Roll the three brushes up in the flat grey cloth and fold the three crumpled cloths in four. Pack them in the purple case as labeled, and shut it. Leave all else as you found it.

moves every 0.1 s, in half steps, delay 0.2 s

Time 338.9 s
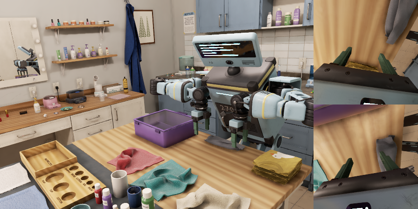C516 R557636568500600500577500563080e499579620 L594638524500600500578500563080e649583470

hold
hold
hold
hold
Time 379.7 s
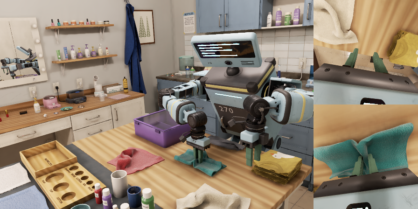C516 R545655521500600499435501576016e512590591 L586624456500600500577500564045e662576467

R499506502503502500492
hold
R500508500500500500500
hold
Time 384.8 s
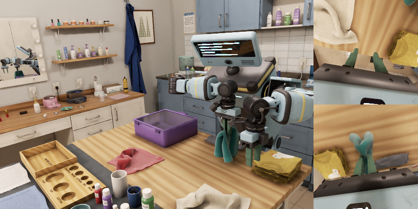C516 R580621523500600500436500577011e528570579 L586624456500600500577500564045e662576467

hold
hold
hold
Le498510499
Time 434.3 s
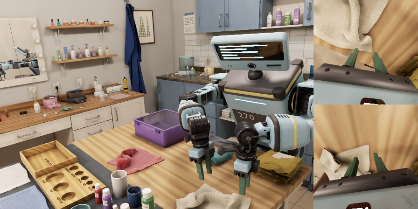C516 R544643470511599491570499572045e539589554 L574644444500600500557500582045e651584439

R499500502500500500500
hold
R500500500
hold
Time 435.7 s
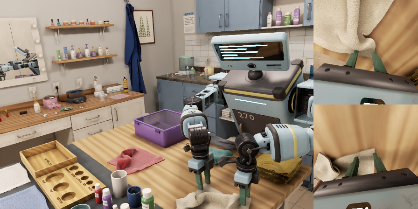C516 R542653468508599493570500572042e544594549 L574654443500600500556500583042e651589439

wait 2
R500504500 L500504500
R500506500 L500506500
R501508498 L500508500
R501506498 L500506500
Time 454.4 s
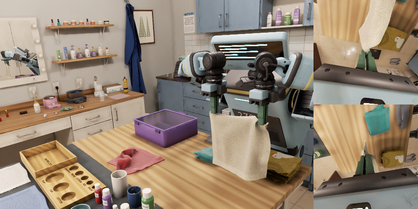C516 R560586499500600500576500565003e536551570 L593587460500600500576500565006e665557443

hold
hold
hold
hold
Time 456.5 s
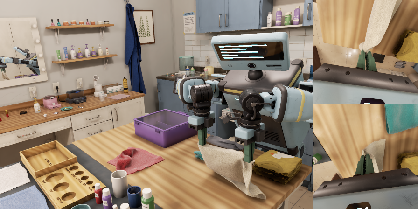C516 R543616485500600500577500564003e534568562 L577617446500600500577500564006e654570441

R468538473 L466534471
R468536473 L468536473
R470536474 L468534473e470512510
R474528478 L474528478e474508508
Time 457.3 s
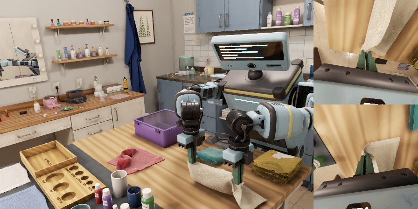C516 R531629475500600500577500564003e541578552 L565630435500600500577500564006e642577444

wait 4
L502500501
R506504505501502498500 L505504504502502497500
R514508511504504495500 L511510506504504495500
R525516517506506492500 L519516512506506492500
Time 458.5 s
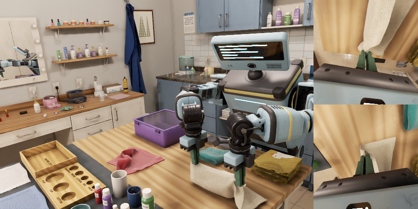C516 R536632479505600504579494561003e539580554 L568634438505600504579494561005e643579443

R531526522510508487500 L523528516510508487500
R531528522508508486500 L523528516511508486500
R531528522508508486500e490514510 L522528517508508486500
R528528522507506491500 L521528516506506489500
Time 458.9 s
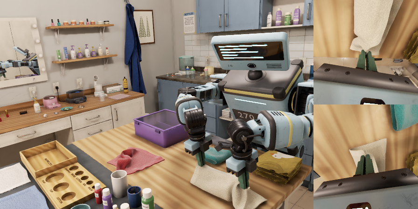C516 R543638484514599509581483556003e537583556 L573639442514599510581483556005e643582443

R530526520505502494500 L522528514505504494500
R530528520504502495500 L523528516504502495500
R528526519502502497500 L522526514e515504494
R522522517 L516522512502500497500
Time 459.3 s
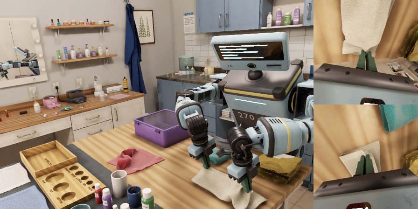C516 R550644488521597513582475551003e534586558 L578645445522597514582474551005e643585442

R516516512501500498500 L511514509
L506508505
hold
hold
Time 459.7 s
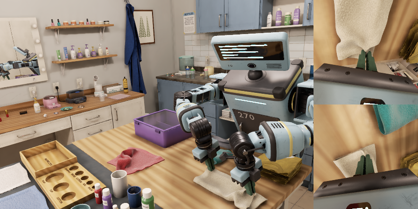C516 R555648492523596514582473550003e532589560 L582650448524596515582472550005e645586441

L500500500
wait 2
R500504500498500503500 L500504500498502503500
R500510500494500508500 L498508499493502509500
R498514499491500515500 L498514499491500515500
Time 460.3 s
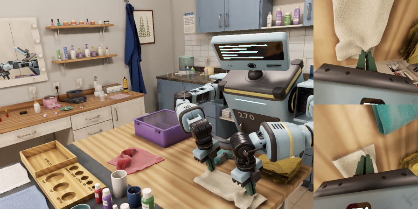C516 R555649492523596514582473550003e532589560 L582650448523596515582472550005e646587441

R497516498488502519500 L497516498488500519500
R497516498487502520500 L497518498488502521500
R496516499487500520500 L497516500487502523500
R498512499488500519500 L497510500488500519500
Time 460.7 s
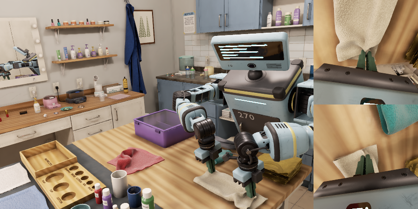C516 R555652491512599507585486551003e530587562 L582653447512599507585486551005e652588439

R500508500492500514500 L498506499493500512500
L500504500497500508500
hold
hold
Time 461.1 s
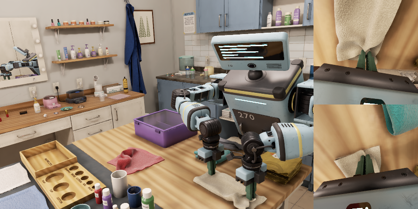C516 R554654491501600500585499552003e529586563 L581655447501600501586499552005e657588438

hold
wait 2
L498502499
L500504497
hold
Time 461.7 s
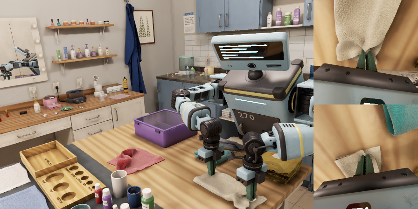C516 R554654491500600500585500552003e529586563 L581656447500600500586500551005e657588438

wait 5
R500502500
hold
hold
L500500500
hold
R500502500500500500510 L500502500498500499510
R503502502 L503502502498500499508
R506502505500500500513 L506500505500500500515
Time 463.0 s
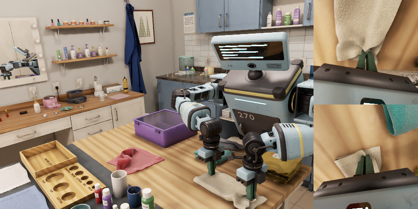C516 R554654491500600500585500552003e529586563 L581656447500600500586500551005e657588438

R508502503 L508500503
R508502503500500500508 L508502503500500500511
R508500503 L506502505
R506500505500500500507 L506500505500500500507
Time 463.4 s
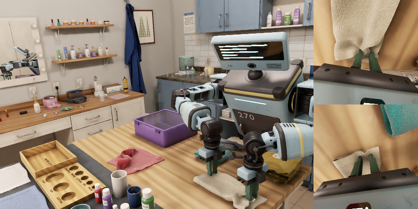C516 R555654492500600500585500552020e529586564 L582656448500600500586500551020e658588437

R508500506 L506500505
R506502505500500500508 L508500503500500500508
R508502503 L508502503
L506502502
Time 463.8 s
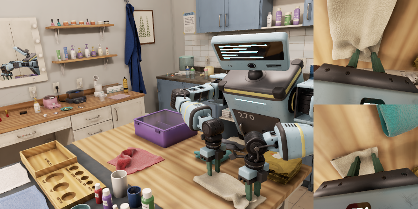C516 R557654493500600500585500552035e529586564 L584656449500600500586500552034e659588437

R503500502500500500497 L503502502
R502500501
hold
hold
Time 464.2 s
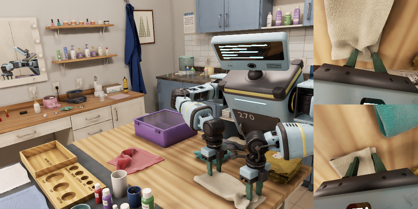C516 R558654494500600500585500552040e529586564 L585656449500600500586500552042e660588437

hold
L500500500
R500500500500500500503
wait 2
R498502499500500500497
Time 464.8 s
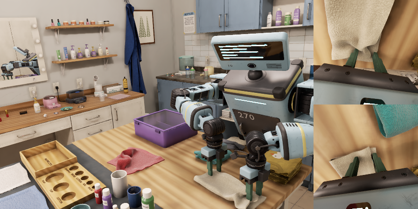C516 R558654494500600500585500552043e529586564 L585656449500600500586500552042e660588437

R498496499 L500494500
R500484500 L500484500
R500468500 L500470500
R498456496 L500456497500498500500
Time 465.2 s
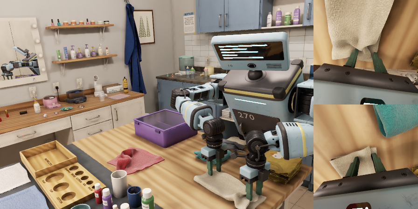C516 R558654493500600500585500552040e529585564 L585655449500600500586500552042e660588437

R496450492500500500504 L499448494
R494446488 L497446490
R494448488500500500503 L497446488500500500503
R493448487 L496446489e499474502
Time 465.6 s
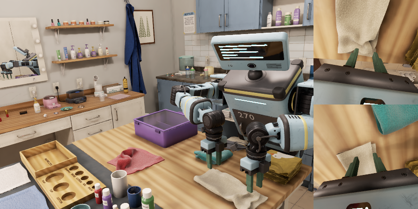C516 R557644492500600500585500552044e529581564 L585645449500600500585500552042e661585437

R493454489e511476496 L497454490e499472502
R495464491 L499464492
R495474494 L498476493
R498494499 L500494497501500498500
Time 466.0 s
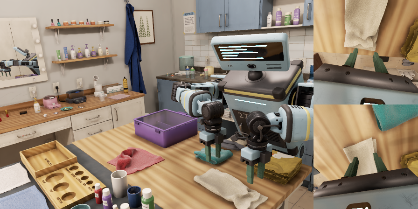C516 R556633490500600500585500552045e531576563 L584634446500600500585500552045e661580437

hold
L500500500
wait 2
R495498506 L498502503500492500500
R487496513500498500500 L495504506500484500504
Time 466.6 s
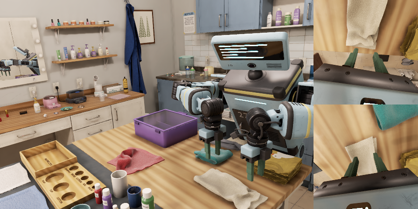C516 R556631489500600500585500552045e531574563 L584633446500600500585500552045e661578438

R478494521500496500500 L491506511500476500500
R472492526 L489508514500470500504
R471490531500496500500 L488508516500466500500
R471490531501496498500 L489506517500464500503
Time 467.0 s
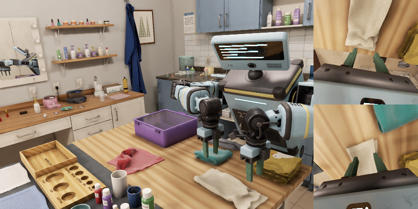C516 R553631492500600500585500553045e529574566 L583633447500600500579500561049e660579438

R471490531503496500500 L491506515499464502500
R471492528502494501500 L489508514499466502503
R471492528 L489508517500466500500e488498503
R471490531500496500500 L489508517500466500503e488496503
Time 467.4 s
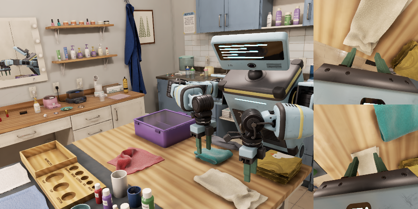C516 R547628499500600500583500556045e525573573 L581635450500600500560500580056e657579438

R471490531500496500500e484494533 L489508517502466501500e486498505
R471492528500496500500e484494533 L489508514502466501500e489500501
R469490527500496500500e487494530 L489508514500464500500
R471496528501496498500e487500530 L488514516500464500500
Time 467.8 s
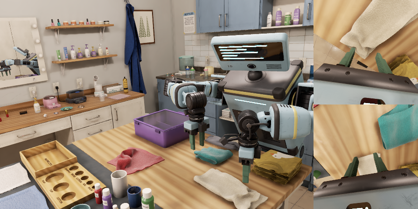C516 R540626506500600500581500559045e520572581 L578637454500600500535500594062e654579439

R469496527500496500500 L487514517500466500500
R468496526 L487516517500466500503
R467496523500498500500 L485516516500466500500
R467498523 L485518516502466501500
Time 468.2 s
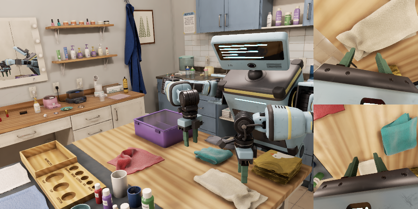C516 R534625511500600500579500561045e518572587 L576639457500600500513500599062e651580440

R466498524500498500500 L484518518502464501500
R469498524500496500500 L484518518500464500500
R469498524 L485518516500466500500
R467498523 L485518516500466500500e482504507
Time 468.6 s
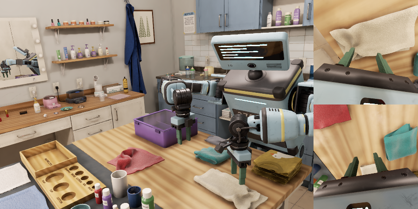C516 R527624516500600500578500562045e516572593 L572643461500600500486500599065e647581441

R466498524500498500500 L485518516500466500500e478500508
R467498523 L484518518500466500500
R474498518500498500500 L488514516502472501500
R482498514 L493510509502480501500
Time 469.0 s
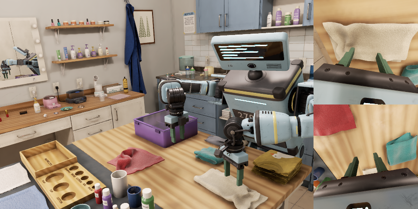C516 R520624521500600500577500563045e514573598 L569647465500600500461500592065e643582443

R492500507 L496504505
L499502502
R500500500
hold
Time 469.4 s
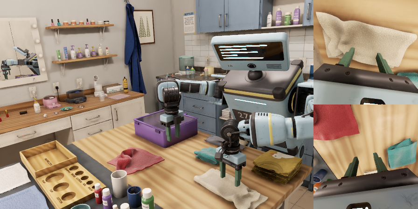C516 R516624524500600500577500564045e514574602 L567649467500600500447500585065e640584444

hold
hold
hold
L500498500
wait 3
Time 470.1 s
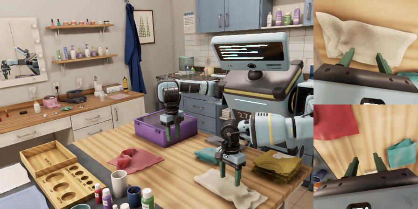C516 R516624524500600500577500564045e514574602 L567649467500600500448500585065e641584444

L498514499498498499500
L498526499
L498520499
hold
L499500502
